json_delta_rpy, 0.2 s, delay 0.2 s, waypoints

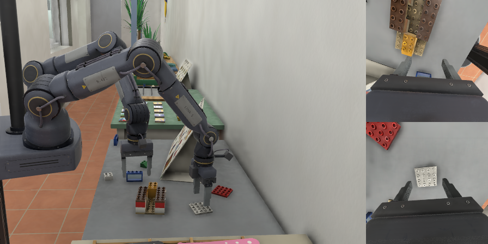R 521 -393 52, 0 0 -100, -8 -100 0, 78. L 348 -211 85, 0 -1 -100, -99 16 0, 78. Base. Camera 16 -1290 619, 41 87 -29, 91 -41 4

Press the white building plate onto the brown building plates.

{"right": {"position": {"x": 0.5, "y": 1.2, "z": -11.8}, "rotation": {"roll": -0.2, "pitch": -0.4, "yaw": 0.2}}, "left": {"position": {"x": 10.8, "y": 98.6, "z": 1.6}, "rotation": {"roll": 0.2, "pitch": -0.1, "yaw": 13.9}}, "base": {"forward": -0.2, "left": -0.3, "turn_left": 0.1}}
